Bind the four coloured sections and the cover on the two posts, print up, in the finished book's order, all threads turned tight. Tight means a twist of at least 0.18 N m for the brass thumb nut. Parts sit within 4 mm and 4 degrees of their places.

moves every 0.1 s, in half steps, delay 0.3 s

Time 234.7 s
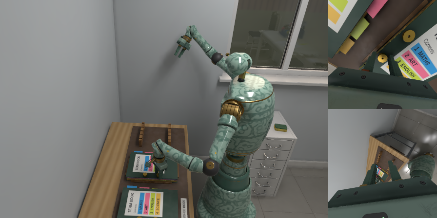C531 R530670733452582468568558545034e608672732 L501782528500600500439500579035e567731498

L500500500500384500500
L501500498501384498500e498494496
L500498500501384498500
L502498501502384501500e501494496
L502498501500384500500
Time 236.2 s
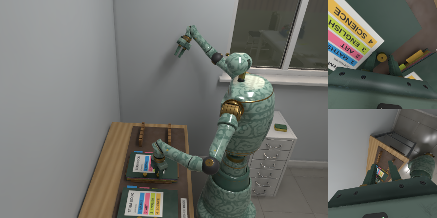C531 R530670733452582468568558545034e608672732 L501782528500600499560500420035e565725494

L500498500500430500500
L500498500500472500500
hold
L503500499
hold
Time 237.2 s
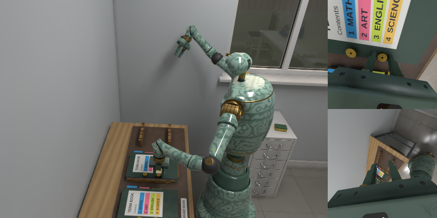C531 R530670733452582468568558545034e608672732 L501782528500600500600500492035e565723493

L503498499500508500500
L503498499500546500500e502508504
L503498499500588500500
L503498499500612500500e502510504
L503498499500616500500
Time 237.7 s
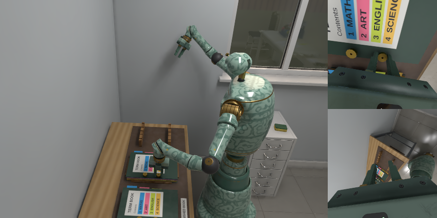C531 R530670733452582468568557545034e608672732 L501782528500600500599500486025e565723493

L503498499499616502500e504510505
L503498499499616502500
L504498498499618502500e503510507
L504498498498618499500
L504498498498618499500e501510506
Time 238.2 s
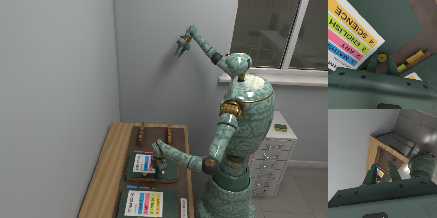C531 R530670733452582468568557545034e608672732 L501782528500600500543500410025e565725494

L502498497497618501500
L502498497497616501500
L503498495497616501500e504508505
L503498495497618501500
L502498494497620501500
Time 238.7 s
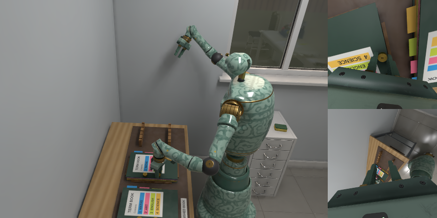C531 R530670733452582468568558545034e608672732 L501782528500600501443501418025e566728496

L502498494499618502500e504508505
L502498494498616503500
L501498496498616503500e506510506
L501498496498618503500
L499498494499618502500e504510505
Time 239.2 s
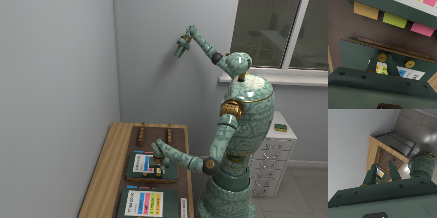C531 R530670733452582468568558545034e608672732 L501782529501600501400501508025e567729497

L499498494499618502500
L499498494499618502500e504510505
L499498494499616502500
L499498494499616502500
L501500498500486500500e500500500
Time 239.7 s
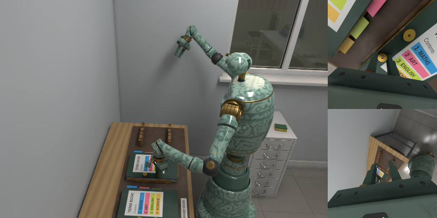C531 R530670733452582468568558545034e608672732 L502782528501600501456500590025e567732498

hold
hold
hold
hold
L501500498500536500500
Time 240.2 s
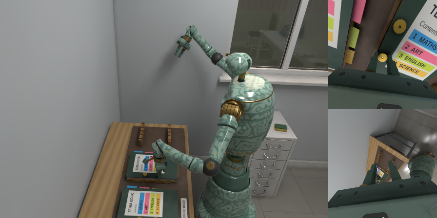C531 R530670733452582468568558545034e608672732 L502782528501600501480500598025e567732499

L500500500500566500500
L500500500500556500500
L500500500500526500500
hold
hold
L501498498500502500511
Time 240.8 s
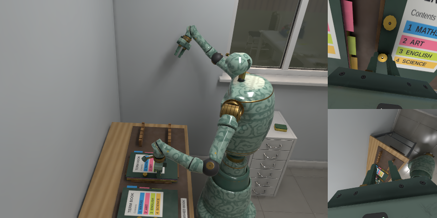C531 R530670733452582468568558545034e608672732 L502782528501600500509500600025e567732499

Le504506505
hold
L502500501
L500496500
L500472500
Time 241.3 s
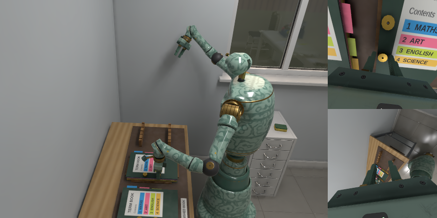C531 R530670733452582468568558545034e608672732 L502782528501600500512500599036e567732499

L503444499
L515424503502502501500
L532416507502502501500
L548418511e510438456
L559430513e517446461
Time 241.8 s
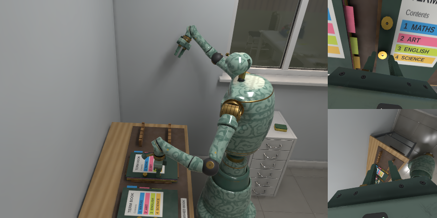C531 R530670733452582468568558545034e608672732 L502776528501600500512500599036e566729497

L560444514e519456469
L556456514
L548466511
L539474510499498497500
L523486506
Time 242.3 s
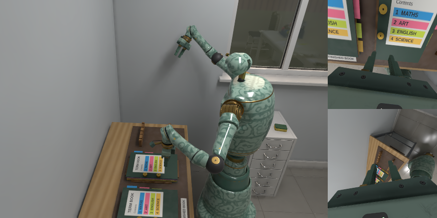C531 R530670733452582468568558545034e608672732 L513757531500600501513499599036e569715487

L509494501
hold
hold
hold
hold
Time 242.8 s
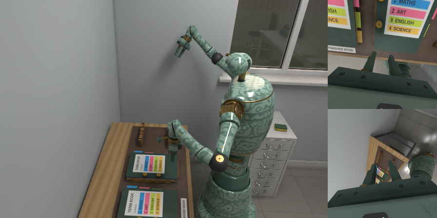C531 R530670733452582468568558545034e608672732 L521752534501600501512499599036e572711484

hold
hold
hold
hold
hold
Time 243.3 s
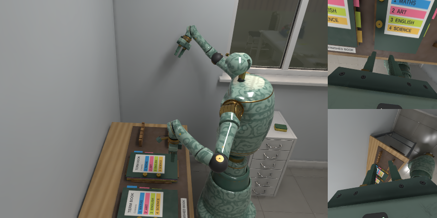C531 R530670733452582468568558545034e608672732 L521752533501600501512499599036e572711484

hold
hold
hold
hold
hold
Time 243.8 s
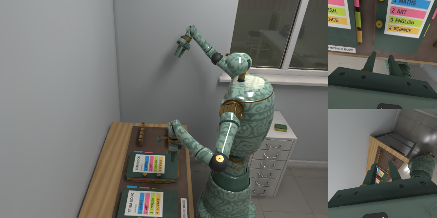C531 R530670733452582468568558545034e608672732 L521752533501600501512499599036e572711484

done
